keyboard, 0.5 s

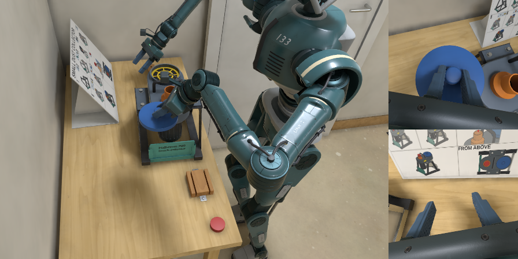R -186 957 1309, -62 72 -32, -46 0 89, 63. L -60 754 806, -62 75 22, 33 -1 95, 26. Base. Camera 1084, 5 72 70, 100 -6 0

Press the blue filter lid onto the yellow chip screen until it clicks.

L> a10 r43 w109 e4 x25
